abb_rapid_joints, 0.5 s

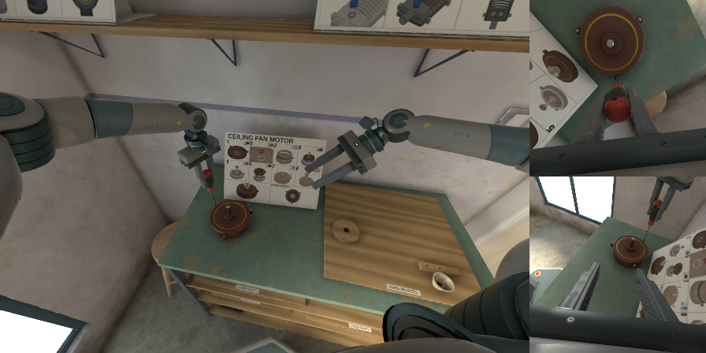R joints 86 80 -96 113 -48 51 -66, 511 -298 1150, 13 77 -62, 99 -17 0, 60. L joints 98 9 -117 73 -73 69 92, 692 21 1047, 0 0 -100, -55 83 0, 33. Torso joints 860. Base. Camera 135 -27 1588, 68 -21 -70, -29 -96 0
T_ROB_R: MoveAbsJ [86.4,79.6,-95.9,113.5,-47.9,50.9,-66.4], vmax, fine, tool0;
T_ROB_R: g_MoveTo 60.3;
T_ROB_L: MoveAbsJ [98.4,8.9,-117.0,72.5,-73.3,68.5,92.0], vmax, fine, tool0;
T_ROB_L: g_MoveTo 32.6;
Set_torso [859.7];
Set_base [0.0,0.0,0.0];

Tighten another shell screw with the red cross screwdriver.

T_ROB_R: MoveAbsJ [86.5,79.6,-95.8,113.5,-47.9,51.1,-66.3], vmax, fine, tool0;
T_ROB_L: MoveAbsJ [100.2,7.4,-122.0,72.1,-69.0,64.9,132.9], vmax, fine, tool0;
T_ROB_L: g_MoveTo 22.8;
Set_torso [858.4];
Set_base [0.1,-0.1,0.0];
